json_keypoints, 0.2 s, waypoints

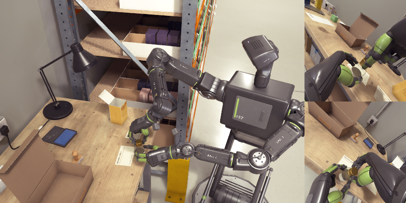R 455 -405 110, 1 1 -100, 42 -91 0, 20, tips 14 28 124, 24 65 125, 6 62 125, -9 40 59, -21 40 54. L 458 -392 61, -20 -91 -36, -98 22 -1, 42, tips 16 -18 124, 24 -76 126, 7 -75 125, -10 -43 56, -22 -42 51. Camera 1252 143 1045, -69 -41 -59, -51 86 -1
{"right": {"points": [453.6, -405.3, 229.5, 446.1, -386.4, 109.5, 463.2, -423.0, 109.5], "thumb": [13.6, 28.1, 124.1], "index": [23.6, 64.7, 124.9], "middle": [6.0, 62.3, 124.7], "ring": [-9.5, 39.8, 59.4], "little": [-21.2, 39.8, 54.3]}, "left": {"points": [482.0, -282.6, 103.6, 427.9, -385.5, 60.8, 488.3, -398.9, 61.2], "thumb": [16.4, -18.5, 124.4], "index": [24.1, -75.8, 125.6], "middle": [7.2, -74.7, 125.0], "ring": [-10.3, -43.2, 56.0], "little": [-22.0, -41.7, 50.7]}}

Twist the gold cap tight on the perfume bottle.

{"right": {"points": [453.7, -405.9, 228.3, 451.1, -392.4, 108.4, 456.6, -417.1, 108.2], "thumb": [17.6, 58.4, 113.1], "index": [21.4, 49.6, 120.0], "middle": [5.5, 48.1, 118.7], "ring": [-9.5, 40.8, 57.4], "little": [-21.2, 40.8, 52.3]}, "left": {"points": [481.3, -283.0, 102.8, 434.5, -387.4, 59.6, 480.3, -397.5, 59.9], "thumb": [17.5, -47.3, 116.4], "index": [22.5, -60.2, 122.4], "middle": [6.3, -61.6, 121.0], "ring": [-10.7, -42.7, 55.7], "little": [-21.3, -41.0, 51.4]}}
